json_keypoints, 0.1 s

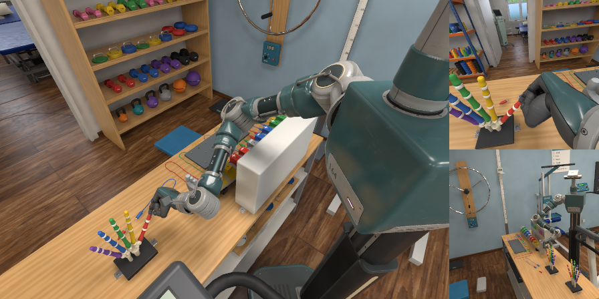R 555 -149 926, 66 17 -73, 36 -93 12, 0, tips 21 45 80, 17 49 124, 6 44 75, -10 40 66, -22 39 60. Base. Camera 340 266 1577, -4 -73 -68, -100 6 -1
{"arm": {"points": [475.7, -168.6, 1013.5, 551.4, -139.3, 924.6, 558.6, -157.8, 926.9], "thumb": [21.1, 44.7, 80.4], "index": [17.1, 48.8, 124.3], "middle": [6.1, 43.8, 74.7], "ring": [-9.9, 39.9, 66.1], "little": [-22.1, 39.0, 59.8]}, "base": [0.0, 0.0, 0.000]}

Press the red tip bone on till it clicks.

{"arm": {"points": [481.6, -160.5, 999.3, 556.2, -130.2, 909.8, 563.6, -148.6, 912.0], "thumb": [21.5, 44.7, 80.6], "index": [17.4, 47.3, 124.2], "middle": [6.0, 43.5, 74.9], "ring": [-9.9, 39.9, 66.0], "little": [-21.9, 39.2, 60.1]}, "base": [-0.2, -0.2, -0.001]}
